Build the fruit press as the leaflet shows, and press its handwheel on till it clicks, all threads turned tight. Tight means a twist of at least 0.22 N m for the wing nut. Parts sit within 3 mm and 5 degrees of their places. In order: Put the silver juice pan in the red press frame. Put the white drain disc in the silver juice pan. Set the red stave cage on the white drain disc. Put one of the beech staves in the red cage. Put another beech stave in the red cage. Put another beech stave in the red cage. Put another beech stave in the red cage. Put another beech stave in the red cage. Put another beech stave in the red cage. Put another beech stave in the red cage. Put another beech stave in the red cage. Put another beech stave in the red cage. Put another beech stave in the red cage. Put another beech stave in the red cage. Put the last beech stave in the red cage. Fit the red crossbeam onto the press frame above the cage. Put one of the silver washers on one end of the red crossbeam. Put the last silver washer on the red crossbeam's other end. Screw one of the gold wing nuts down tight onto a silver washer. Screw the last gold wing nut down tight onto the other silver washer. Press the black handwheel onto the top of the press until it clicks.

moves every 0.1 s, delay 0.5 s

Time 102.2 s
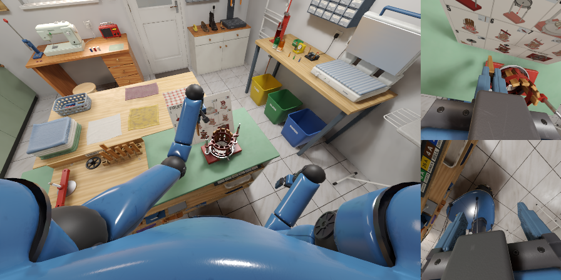C555 R596691302500600500594500465094e546653243 L481648386496597522593496536009e462629307

L550519481490513504500
L543519485490510504500
L532513491493506503500
L521507496496503501500
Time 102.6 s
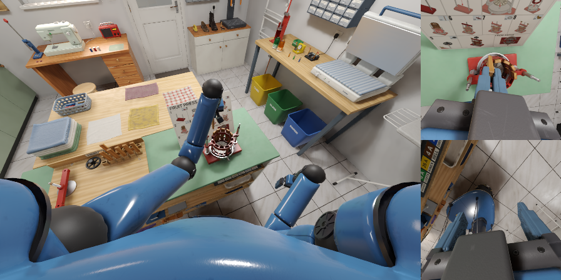C555 R596691302500600500594500465094e546653243 L505636381503594533599494508009e473627305

L510502499
L502500500500501500500
hold
hold
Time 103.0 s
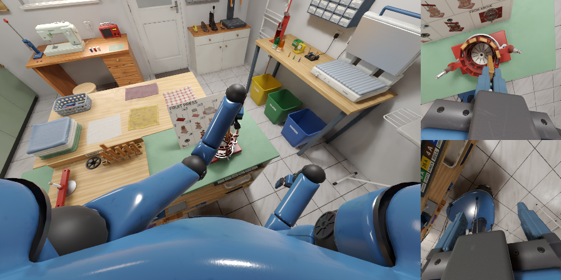C555 R596691302500600500594500465094e545653243 L525644374502598519600500491009e483621305

hold
hold
L499505500500500499500
L499512501500500498500
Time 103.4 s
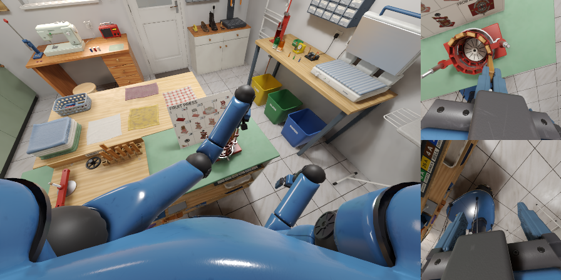C555 R596691302500600500594500465094e546653243 L529645373502599517599500488009e484619305

L499516501
L499519500
L500526500
L500532500
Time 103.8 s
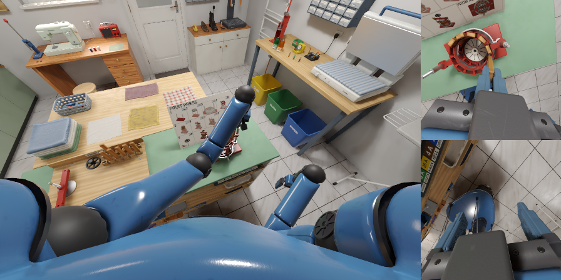C555 R596691302500600500594500465094e546653243 L529645373502598517599500488009e484620305

L500533500
L500531499
L500524499
L500518500
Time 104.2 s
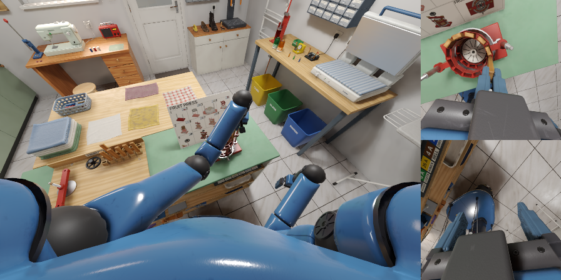C555 R596691302500600500594500465094e546653243 L529653374503598517599499488009e482623303

L500514500
L500512499500501500510
L500507500
L500502500
